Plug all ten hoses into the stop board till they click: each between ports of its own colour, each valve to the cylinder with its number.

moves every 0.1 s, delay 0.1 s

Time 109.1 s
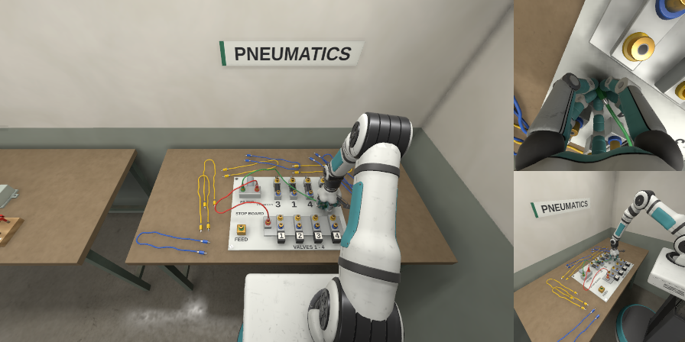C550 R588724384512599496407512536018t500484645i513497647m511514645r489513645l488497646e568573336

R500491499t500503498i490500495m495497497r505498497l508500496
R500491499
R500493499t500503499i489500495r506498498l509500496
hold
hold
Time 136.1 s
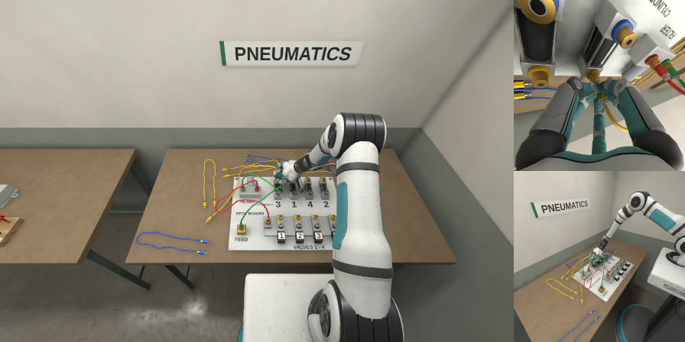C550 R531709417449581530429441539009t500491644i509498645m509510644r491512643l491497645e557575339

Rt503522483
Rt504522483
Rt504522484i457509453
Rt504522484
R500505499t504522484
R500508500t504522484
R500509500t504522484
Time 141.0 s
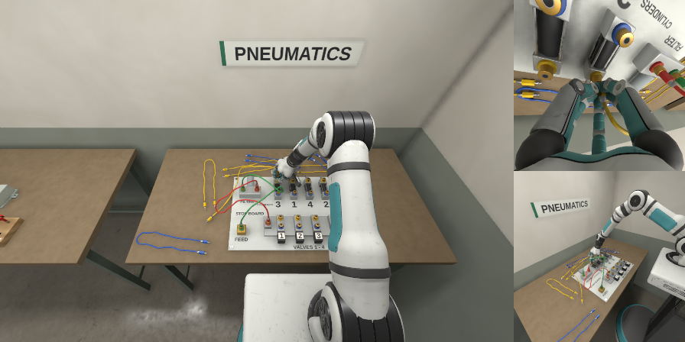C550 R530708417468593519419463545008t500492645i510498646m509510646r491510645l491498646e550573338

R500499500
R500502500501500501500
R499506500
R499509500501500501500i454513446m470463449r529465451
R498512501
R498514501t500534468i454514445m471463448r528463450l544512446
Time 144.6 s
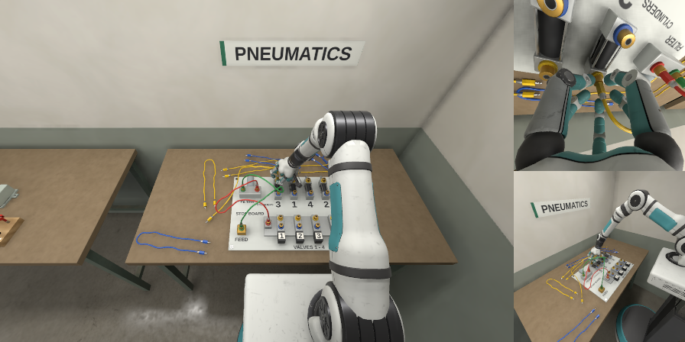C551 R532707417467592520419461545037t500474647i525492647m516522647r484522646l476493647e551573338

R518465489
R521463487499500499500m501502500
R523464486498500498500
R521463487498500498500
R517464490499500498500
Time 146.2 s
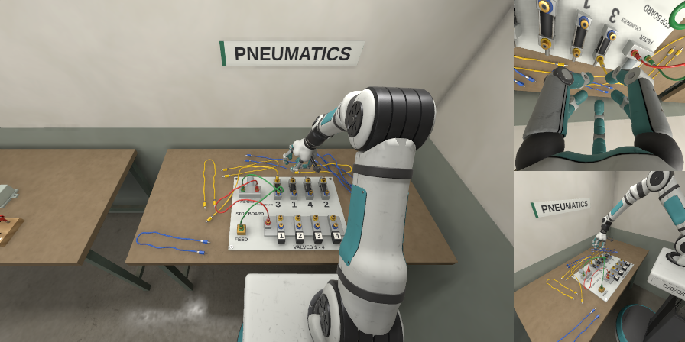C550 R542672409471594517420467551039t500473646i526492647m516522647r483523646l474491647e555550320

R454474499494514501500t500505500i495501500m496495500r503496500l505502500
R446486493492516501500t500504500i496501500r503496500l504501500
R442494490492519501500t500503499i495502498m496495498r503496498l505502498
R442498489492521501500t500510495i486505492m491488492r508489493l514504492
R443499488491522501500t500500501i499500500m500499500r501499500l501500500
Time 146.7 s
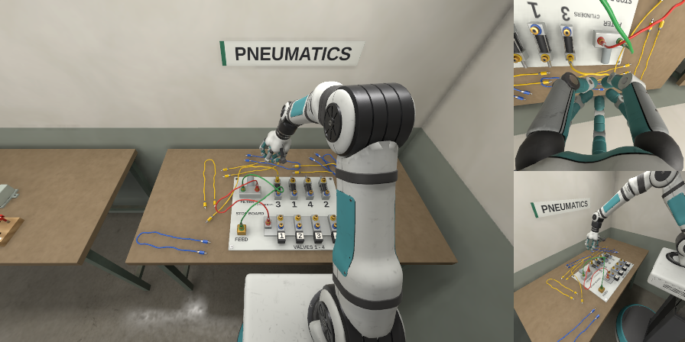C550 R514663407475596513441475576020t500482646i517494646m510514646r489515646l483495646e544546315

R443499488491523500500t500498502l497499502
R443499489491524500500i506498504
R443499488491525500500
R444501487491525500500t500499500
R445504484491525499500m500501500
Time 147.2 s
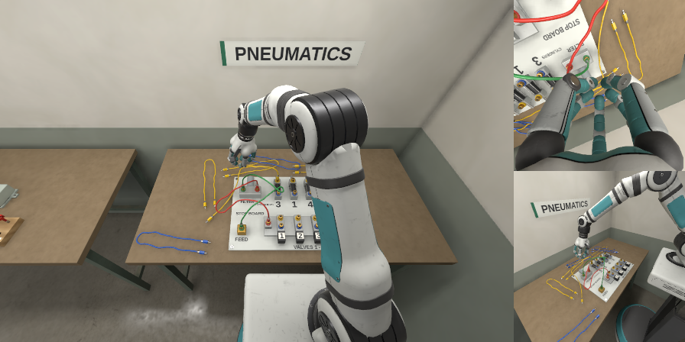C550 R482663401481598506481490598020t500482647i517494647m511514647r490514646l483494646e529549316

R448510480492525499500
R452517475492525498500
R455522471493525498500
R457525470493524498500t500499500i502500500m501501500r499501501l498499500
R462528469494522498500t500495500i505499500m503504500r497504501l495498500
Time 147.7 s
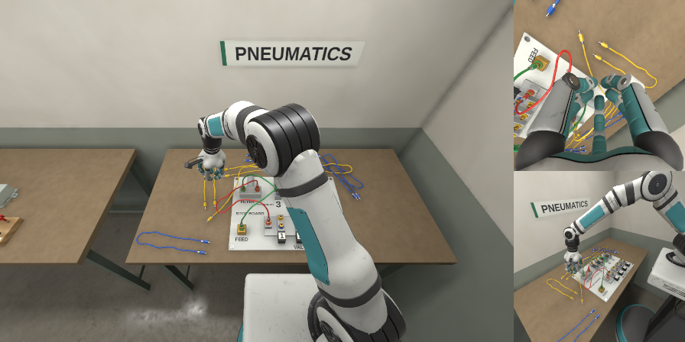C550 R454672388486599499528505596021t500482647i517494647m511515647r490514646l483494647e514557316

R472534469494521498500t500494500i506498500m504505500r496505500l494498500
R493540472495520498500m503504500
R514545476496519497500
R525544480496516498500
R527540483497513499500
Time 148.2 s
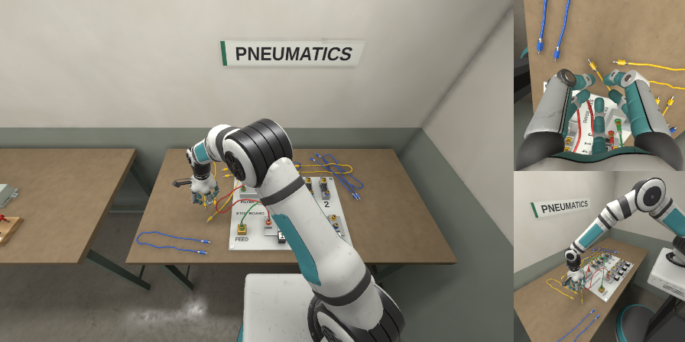C550 R449695373490599493563511577032t500476647i523492647m514519647r486519646l477492647e505565317

R521530487498508499500
R513518492499505499500
R507508496
hold
hold
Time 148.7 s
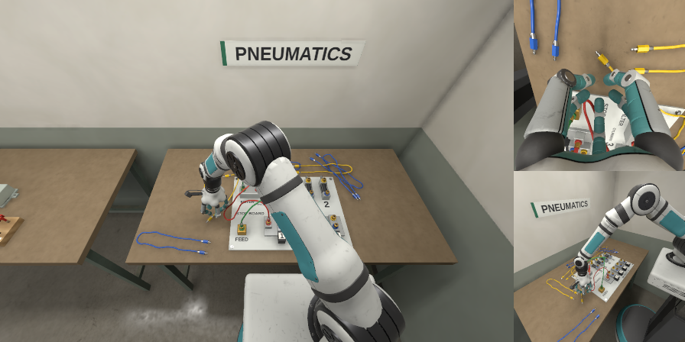C550 R457707369491599492571512569033t500476647i523492647m514520647r486520646l477492647e505568320

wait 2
R496505499500498500500
R491513499500496500500
R487520499500494500500
R485523499500492500500
R487525499500494500500
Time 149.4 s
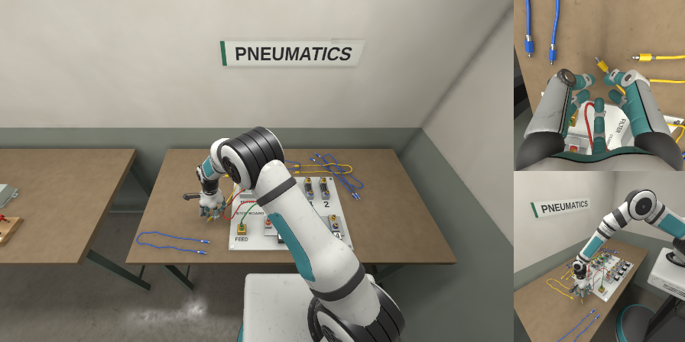C550 R453712369492599491567512573033t500476647i523492647m514520647r486520646l477492647e501574322

R491525499500496500500
R496520499
R499513499
R501508499
R501505499
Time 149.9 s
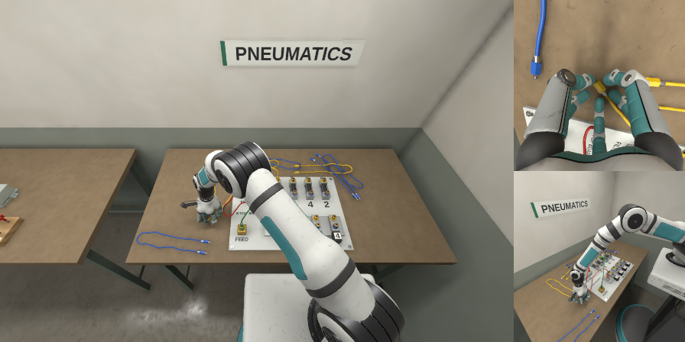C550 R448724369493599490562512577033t500476647i523492647m514520647r486520646l477492647e497585324

R501503499
R501502499
Rt500503500i498501500m500499501r501500501l502501500
Rt500506500i495502500m498497501r503497501l505502500
R501502498
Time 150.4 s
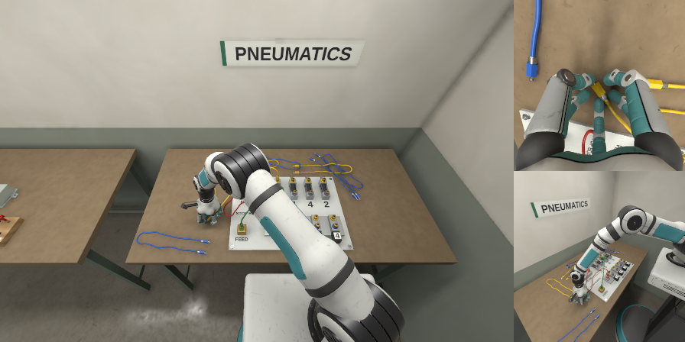C550 R448726369493599490562512577032t500475647i523492647m514519646r485519646l477492647e496586324

Rt500506499i495502500m497496500r503497500l505502500
Rt500506499i495502500m497496500r503496500l505502500
Rt500506499i495502500m500501500r501500500l505502500
Rt500501499i494502500m500501500r500501500l505502500
Ri494502500l506502500
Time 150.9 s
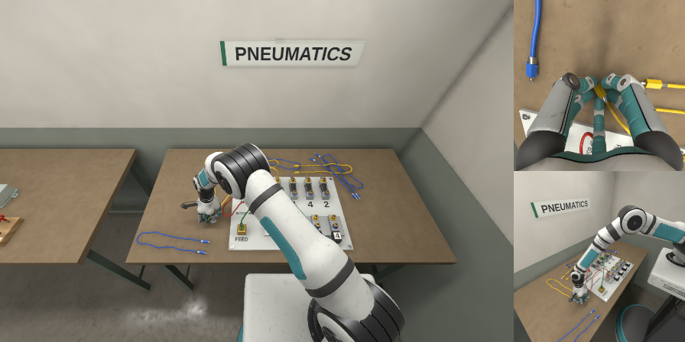C550 R448726369493599491562512577023t500481648i516495647m511516647r488516647l484495647e496586324

Ri494502500l506502500
Rt500503499i497501498m499498499r501498499l503501498
Rt500507498i492502495m496494497r504494497l507502495
Rt500510496i488503492m493490495r507490495l512503492
Rt500510495i487504492m493490494r508490494l513504492
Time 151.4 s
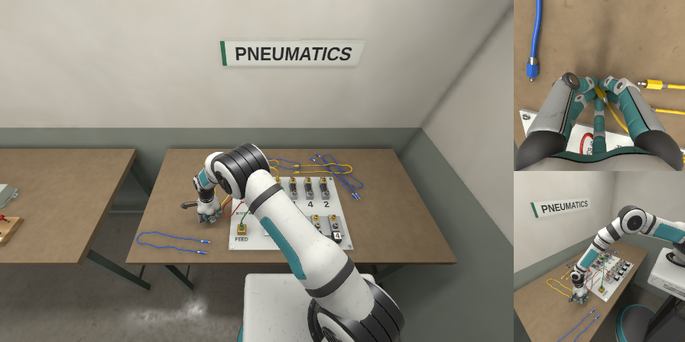C550 R448726369493599490562512577023t500482647i513496647m512516646r488516646l487496647e496586324

R502499499t500510495r508491494
R502496499
R502493499m493492495
R501491499
R501491499
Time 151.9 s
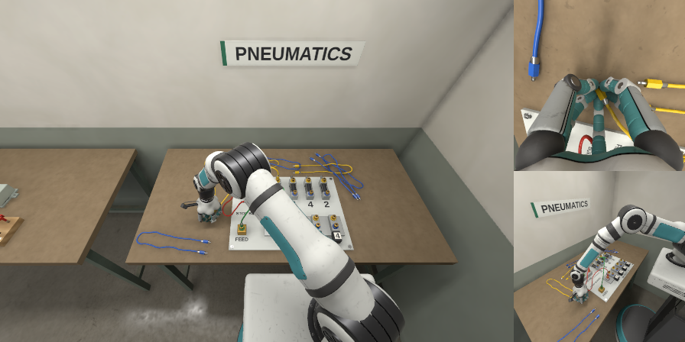C550 R448725368493599490562512577017t500485646i512498646m511513645r489513645l487498646e497585324

R501492499
R501494499
hold
hold
hold
R501497499t500514492i479505485m487485488r513485488l521505486
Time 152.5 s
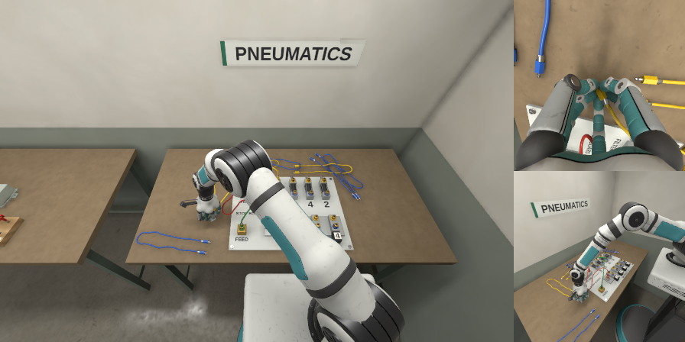C550 R448722368493599490562512577017t500485646i512498646m511513645r489513645l487498646e497583323

R501496499t500522485i468509474m481476478r519475478l532508474
R501495499t500525482i465510469m479473473r522473473l535509469
R501494499m479474474l535508470
R501491499
R501488499t500516488r521476475l532509473
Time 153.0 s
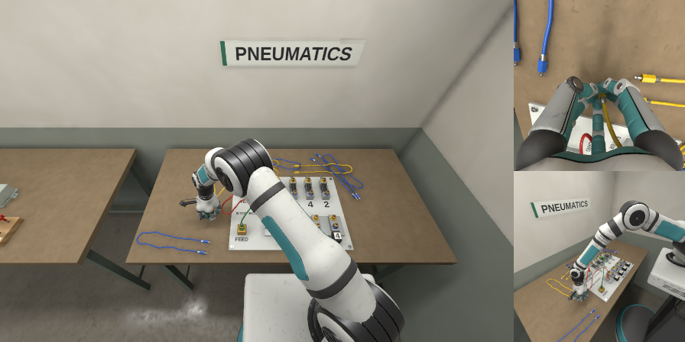C550 R448720368493599490562512577008t500493641i509498645m511509644r489510644l491498644e497582323

R501485499
R501484499
R501485499
R501488499l532509472
R501493499
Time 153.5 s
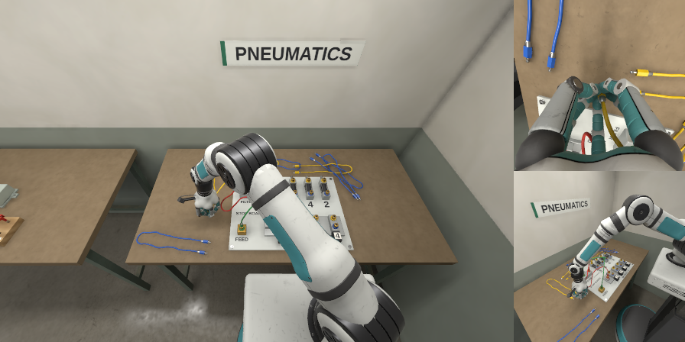C550 R448713368493599490562512577008t500493641i509498645m511509644r489509644l491498644e499577321

hold
hold
hold
hold
R502490504
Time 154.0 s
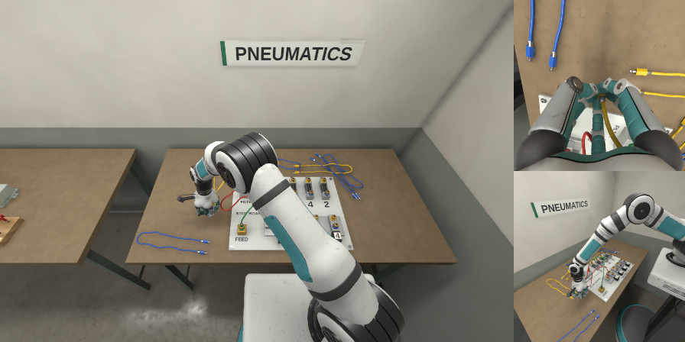C550 R448712368493599490562512577008t500493641i509498645m511509644r489509644l491498644e499576321

R502480510t500513491i471508477m481480480r519480480l528508477
R503468516t500510493i475507481m483483484r517483484l525507481
R504459522t500509494i477507483m485485486r515485486l522506483
R505453525501498500500t500508495i478507484m486486487r514486487l521506485
R507452526501495501500t500507495i479506485m486487488r513487488l520506486
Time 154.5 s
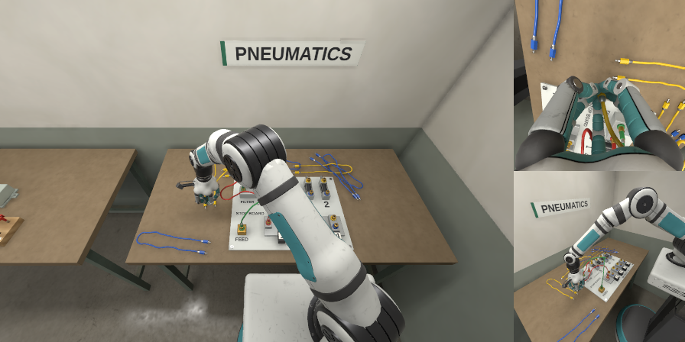C550 R449696377493599490562512578008t500492642i509498645m511509644r489510644l491498645e503571321

R511455528502493501500t500507496i480506486m487488489r513488489l519505487
R517458530503491501500t500506496i481506487m487488490r512488490
R523463531503489502500m488489490l518505488
R529468532503487502500r512489490
R535473532503486501500t500506497i482505488m488489490
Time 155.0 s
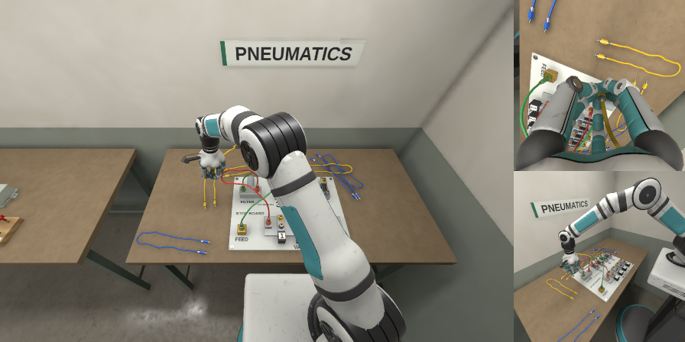C550 R458674394491599493547510587009t500492642i510498645m511510644r489510644l490498645e511564321

R539477532504485501500r512489491
R542481528504485502500l517504489
R545483523504484502500
R549485514505483502500
R552487505505483501500
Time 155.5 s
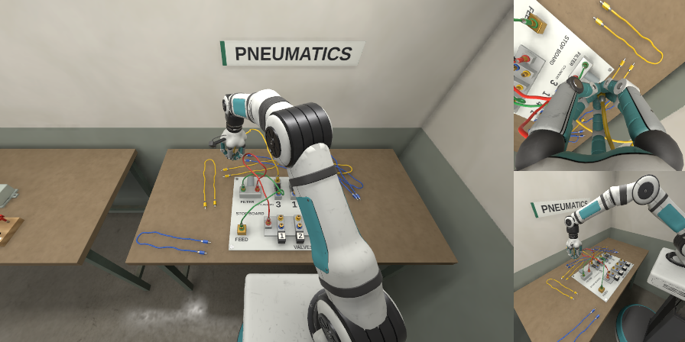C551 R480663410489599497519505598009t500492642i510498645m511510644r489510645l490498645e523561325

R554489495505482501500
R553493487505482501500
R552495481505482500500m488489491
R551497478505482500500
R550498476505482501500
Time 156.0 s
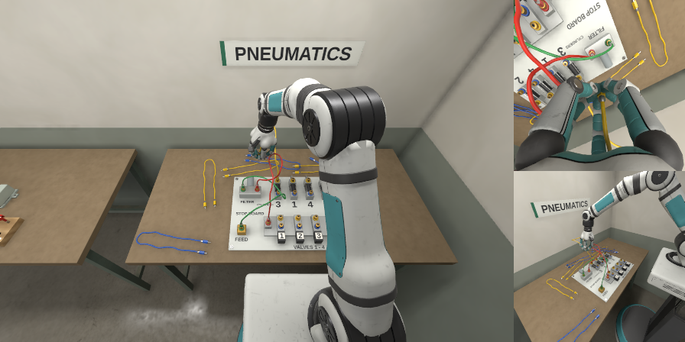C550 R509659405487599503485495599009t500492642i510498645m511510645r489510645l490498645e536549317

R550500475505482500500
R549503473505483500500
R547505472505484500500
R546508470505484499500
R544511468505484499500
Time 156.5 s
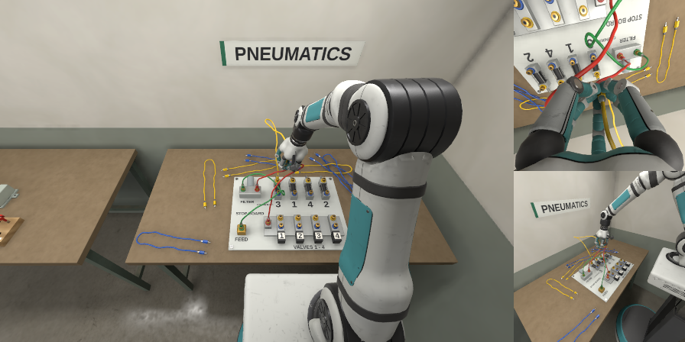C550 R535661391484598508454485588009t500492642i510498645m511510645r489510645l490498645e548539306

R542513467505485499500
R542515467504486499500
R541518467504487499500
R538522468504488499500
R534529471503490499500
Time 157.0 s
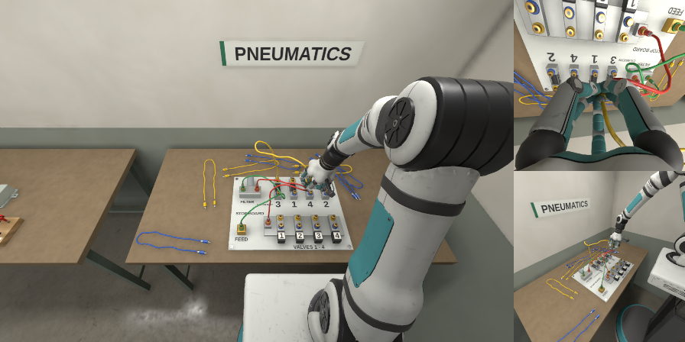C550 R560672372482598513431478569009t500492642i510498645m511510645r489510645l490498645e558535297

R529537476502492499500
R520543483502495499500
R513545490
R507540493
R504532496
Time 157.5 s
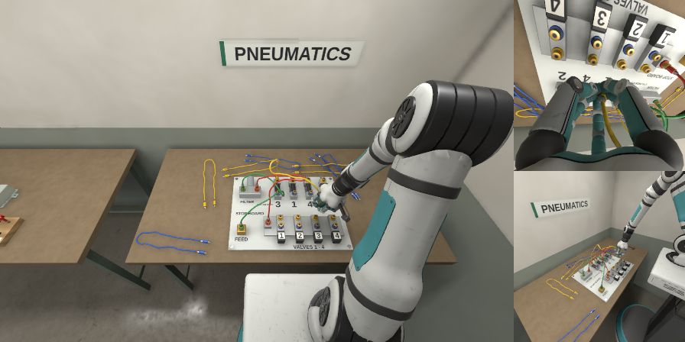C550 R570693365481597514425477563009t500492642i510498645m511510645r489510645l490498645e565541307

R502522497
R501513497
R501505499500500500500
hold
R500499499
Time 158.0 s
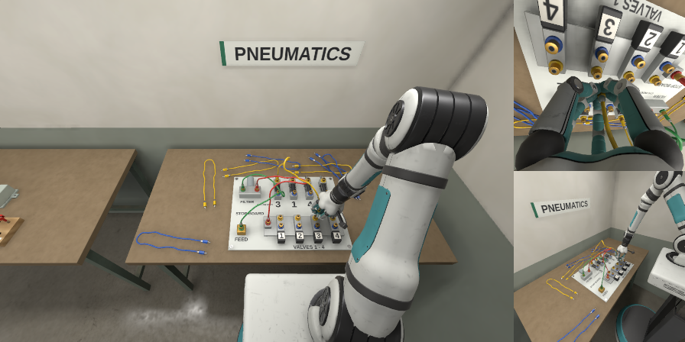C550 R571702364482597514425477562009t500492642i510498645m511510645r489510645l490498645e569548315

hold
hold
hold
hold
hold
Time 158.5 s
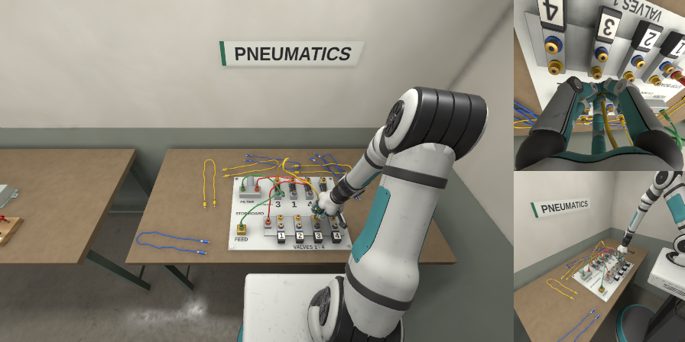C550 R571702364482597513425477563009t500492642i510498645m511510645r489510645l490498645e569548315

R500499500
hold
hold
hold
R500504499499500498500
R500507498499500497500t500512492i474508480m483482483r517482483l526507481
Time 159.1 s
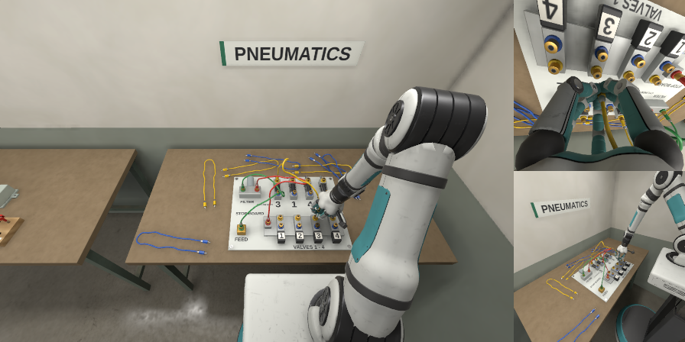C550 R571702364483598513425479563009t500492642i510498645m511510645r489510645l490498645e568548316

R500508498t500515489i469509475m480478478r519478478l530508475
R500508498t500515489i469509474r520477478
R500507499m480478478l530508475
R501505499
R501505499
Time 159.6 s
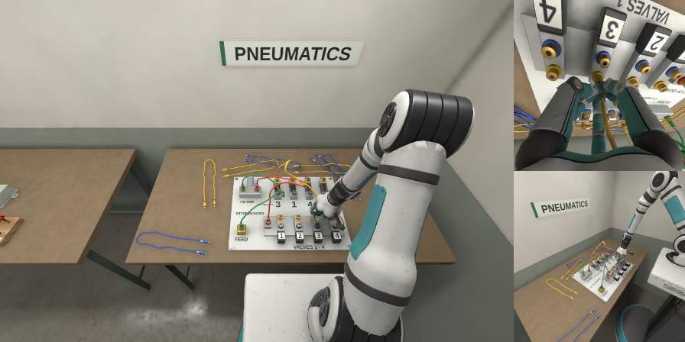C550 R571707364484598512425480563008t500493642i509498645m511509644r490510644l491498645e569551318

R500504499
R500504499
R499505499
hold
hold
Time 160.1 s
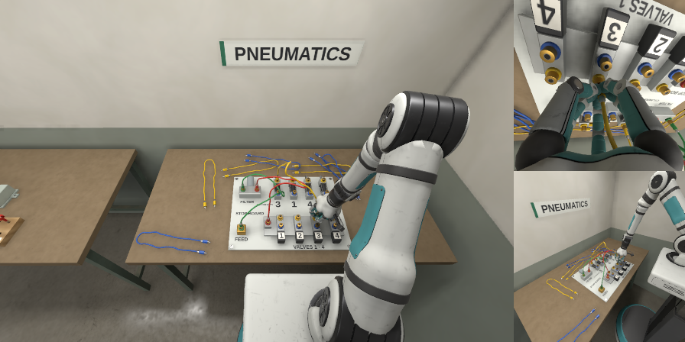C550 R571708364484598513425480563008t500493642i509498645m511509644r490510644l491498645e569552320

R500506499t500518486i465510467m477474472r522474472l535510468
R500509499t500526477i457513451m473468457r527467457l542512452
R499511500t500527476i457513449m472467455r528467455l543512450
R499514500499500500500t500526476i457513449m472467455r528466455
R499513500
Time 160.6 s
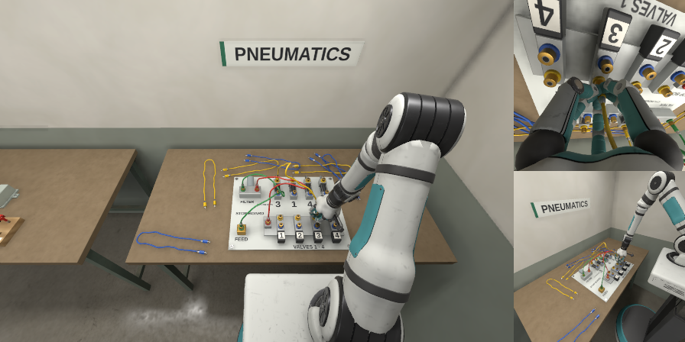C550 R571710364484598513425480563006t500495641i509499644m511509644r490509644l491499644e570554322

R499514500
R499515500
R498516500
hold
hold
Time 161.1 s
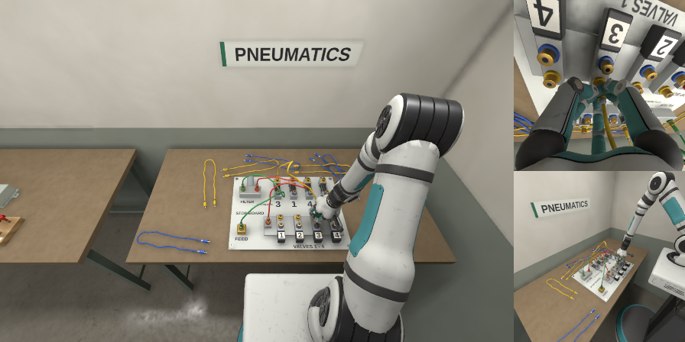C550 R571711365484598513425479563006t500495640i509499644m510509644r490510644l491499644e570554323

hold
R499509500
R500503499
R500500499
R500498499
hold
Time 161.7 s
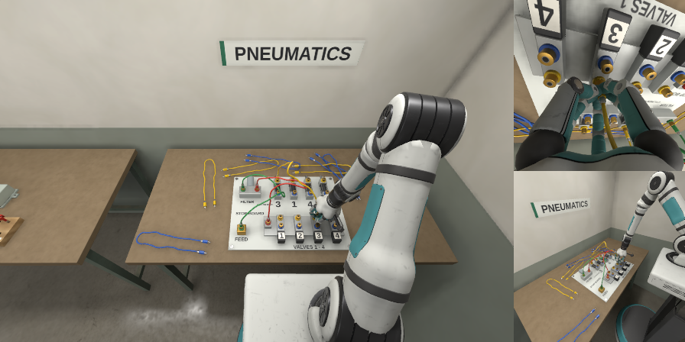C550 R571710363484598512425480563006t500495640i509499644m511509644r490509644l491499644e570553321

R500498499
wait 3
R500499499t500514490i473508479m483480481r517479481l527508479
Rt500501500i499500500m500499500r500499500l501500500
R500500499t500499500i500500499m500501500r500501500l500500499
Ri500500499l500500499
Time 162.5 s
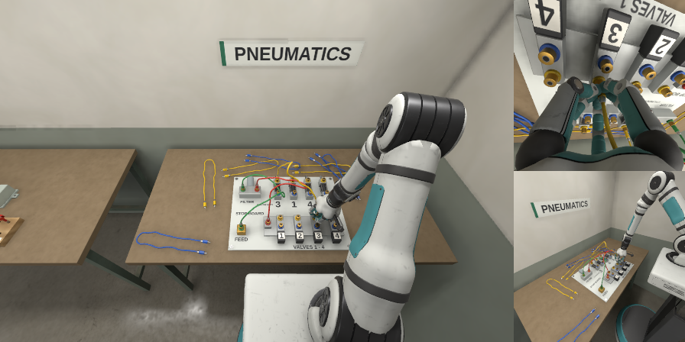C550 R571710364484598512425480563010t500493642i510498646m512510645r488511645l490498645e569553321

Rt500500499i499500499m499500499r501500499l501500499
Rt500499499i500500499m500500499r500500499l500500499
Rt500491502i508497500m502505500r498505500l492497500
Rt500488504i510496501m502507501r498507501l490496501
Rt500488504i509496501
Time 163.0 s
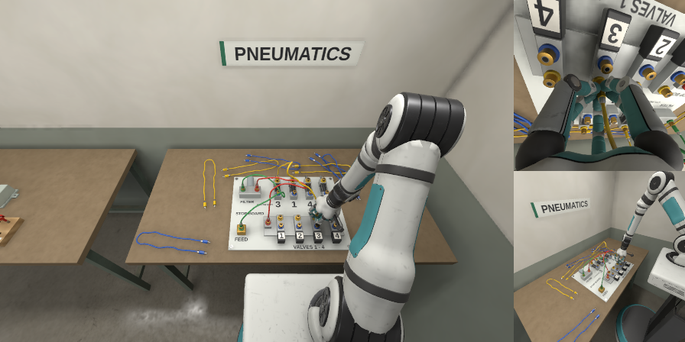C550 R571710363484598512425480563018t500487642i514497645m513514645r487514645l485497645e569553321

Rt500493503l494497501
Rt500496502m500502501r500501501l497498501
R501498499t500496501i503499501m501502501r499502501l497498501
R502491498t500494501i506498501m503505501r497505501l495498501
R504482496t500491500i509497500m505507500r495507500l492497500
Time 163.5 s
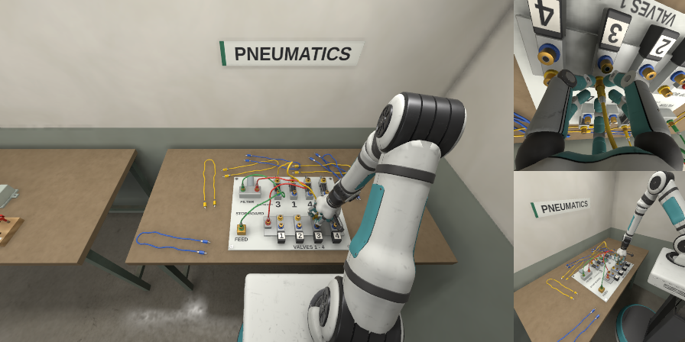C550 R571709363484598512425480563032t500476647i522493646m514519646r486519646l477493647e569553321

R508472492t500492500l493498500
R512465489i505498500m503504500r497504500
R515463487
R517464485
R516465486
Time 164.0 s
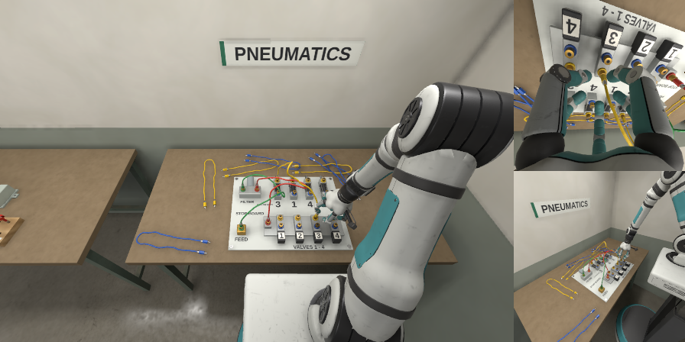C550 R577692359484598512425480563049t500467647i530490647m519526646r481526647l470490647e569543308

R514466488
R510473491
R506482493
R503491496
hold
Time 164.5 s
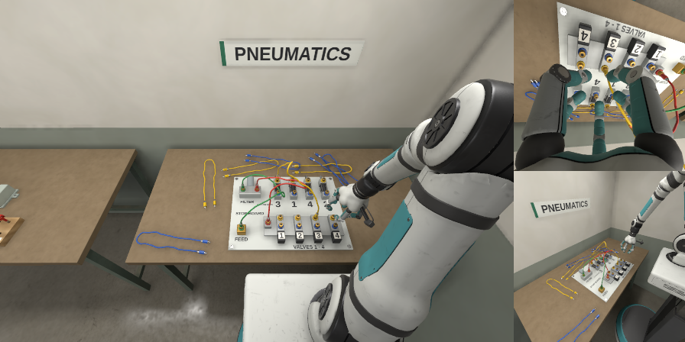C550 R582678354484598512425480563049t500467647i531490647m519526646r481526647l470490647e566534293

R501500500
hold
hold
hold
R491500493t500504500i497501500m498498500r502497500l504501500
R480500487t500507500i493502500m496495500r504495500l507502500
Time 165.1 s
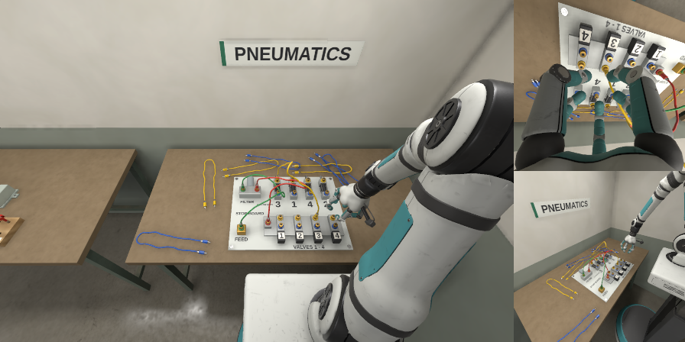C550 R583678354484598512425480563049t500467647i531490647m519526646r481526647l470490647e566534293

R466499480t500510500i490503500m494492500r506492500l510503500
R455498474t500511500i489504500m493491500r507491500l510503500
R447499475499502499500t500505500i495502500m497496500r503496500l506502500
R444499480497504499500t500505500i495502500m497496500r503496500l505502500
R443499489496507500500t500504498i494502497m497495497r504495497l506502497
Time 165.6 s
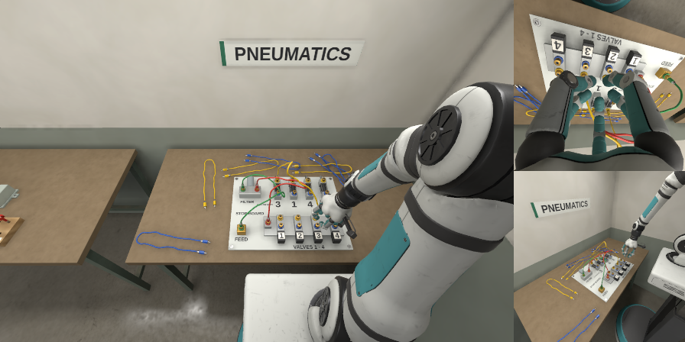C550 R562678343486598512425482564027t500479647i520494647m513518647r487517647l480493647e557530284

R442500494495509500500t500511495i485505492m491487492r510487492l515505492
R442501495495510499500t500501500i499500500m500499500r501499500l501500500
R443500496495511498500t500504498i493502497m496495497r504495497l507502497
R442501497495512498500t500495503i506498504m503505504r496505504l493498504
R441502496494513498500
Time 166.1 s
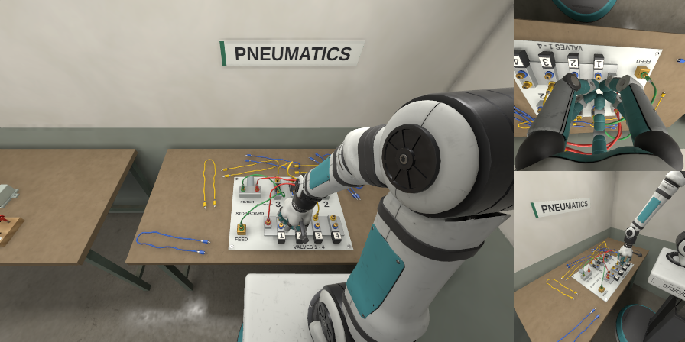C550 R531678339491599505437490577013t500485645i513496644m509511644r492511644l488496644e546529283

R441503495494514498500m503504503
R441504494494514497500i503499501l497499501
R440504494494513497500
R440504494495513497500
R440504495495512497500
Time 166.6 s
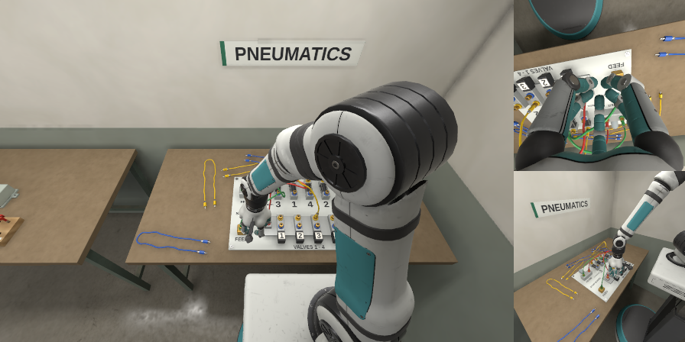C550 R498681335498600496458503591020t500482647i517494647m511515646r490515647l483494647e531534290

R441504499496511498500
R444504511496510498500
R450504525497508498500
R463504541498505499500
R477503552
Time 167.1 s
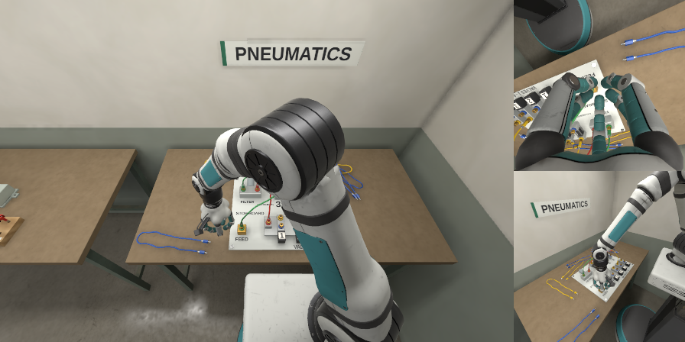C550 R467683339503599489477512597021t500482647i517494647m511515646r489515647l483494647e513544299

R487502557
R492503558t500499500i501500500m501501500r499501500l499500500
R494506558t500495500i505499500m503504500r497504500l495499500
R494510557t500494500i506498500m504505500r496505500l494498500
R494518552m503504500r497504500
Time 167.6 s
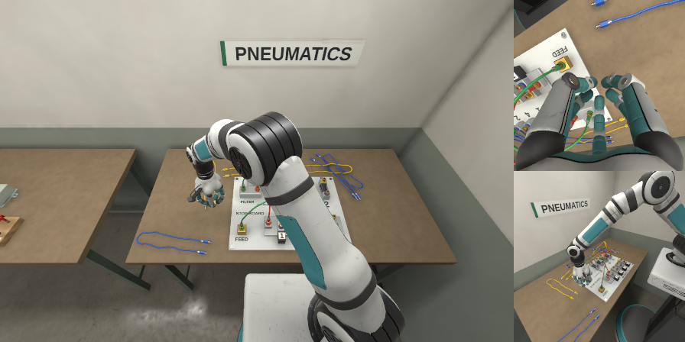C550 R458686370503599487479513597023t500480647i518494646m511516646r489516647l482494647e507561315

R495526547
R496534539
R497537530
R498529520
R499518511
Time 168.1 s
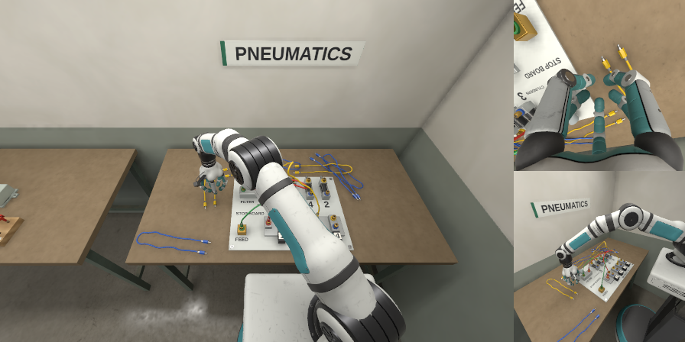C551 R455702394503599487479513597033t500476647i523493647m514520646r486519647l477492647e503587330

R500508504
hold
hold
hold
hold
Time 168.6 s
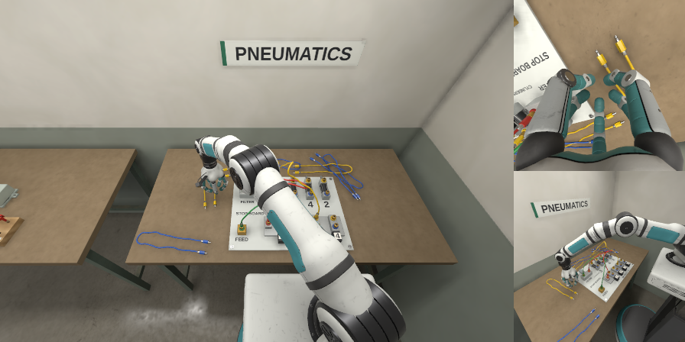C550 R454707398503599488479513597033t500476647i523492647m514520646r486519647l477492647e503594332

R499505495500501500500
R497512491500502500500
R495519487501503500500
R495523485501504500500
R496526486
